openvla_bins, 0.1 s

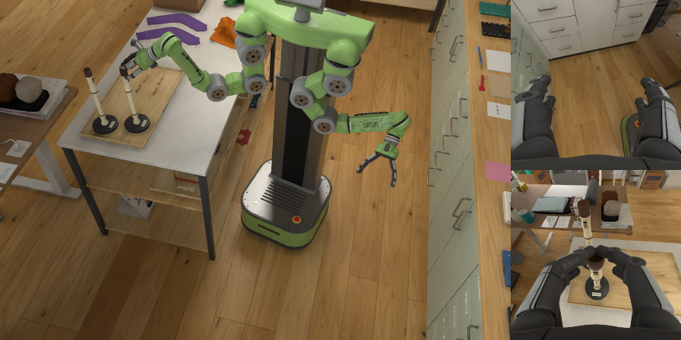R -541 -427 1970, -82 27 51, 13 -77 63, 0, tips 18 -8 146, 18 8 147, -18 34 147, -18 -34 147. L 502 29 1950, -37 93 7, -86 -37 34, 126, tips 18 74 147, 18 -74 147, -18 -74 147, -18 74 147. Base. Camera 1607, 1 -63 -78

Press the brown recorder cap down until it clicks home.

128 130 131 128 128 128 0 128 128 128 128 128 128 128 128 128 128 128 128 128 128 128 128 128 128 255 128 128 128 128 128 128 128 128 128 128 128 128 128 128 128
